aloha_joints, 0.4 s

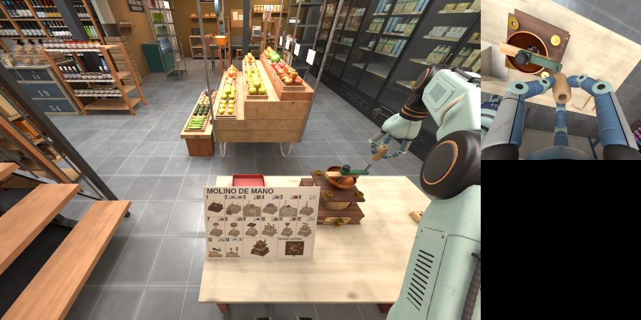R joints 32 33 49 7 84 68, 528 -313 346, 9 -3 -100, -17 -98 1, 22, tips 0 -18 145, 16 10 145, -18 10 146. Torso joints 222. Base. Head 0 41. Camera 59 210 717, 75 0 -66, 0 -100 0
[0.566, 0.570, 0.861, 0.118, 1.468, 1.184, 0.16, 0.000, -0.018, 0.145, 0.016, 0.010, 0.145, -0.018, 0.010, 0.146, 0.222, 0.000, 0.000, 0.000, -0.001, 0.722]

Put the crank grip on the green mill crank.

[0.551, 0.586, 0.884, 0.101, 1.452, 1.194, 0.05, 0.000, 0.007, 0.130, -0.015, -0.009, 0.121, 0.015, -0.009, 0.121, 0.222, 0.000, 0.000, 0.000, -0.002, 0.722]
